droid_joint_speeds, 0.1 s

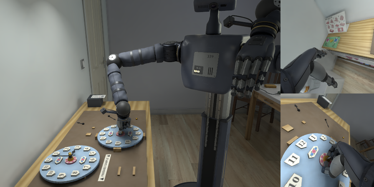R joints 78 52 -121 104 77 -89 -163, 359 -366 45, 6 -5 -100, -73 -68 0, 10, tips 18 28 107, 18 62 108, 7 44 73, -10 41 65, -21 39 58. L joints 89 64 -55 122 76 -98 52, 476 268 456, 0 0 -100, -100 0 0, 96, tips 15 12 123, 21 -106 124, 4 -106 125, -12 -107 122, -28 -104 102. Torso joints 807. Base. Camera 1042 403 607, -71 -64 -30, -66 75 -2

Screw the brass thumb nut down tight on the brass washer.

[-0.04, 0.05, 0.17, -0.54, 0.97, 0.17, 0.72, 1.00, 0.000, 0.000, 0.000, 0.000, 0.000, 0.000, 0.000, 0.001, -0.015, 0.000, 0.000, -0.013, 0.005, 0.005, -0.013, 0.00, -0.01, 0.00, 0.00, 0.00, -0.01, 0.00, 0.00, 0.000, 0.000, 0.000, 0.000, 0.000, 0.000, 0.000, 0.000, 0.000, 0.000, 0.000, 0.000, 0.000, 0.000, 0.000, -0.001, 0.000, 0.000, 0.00]
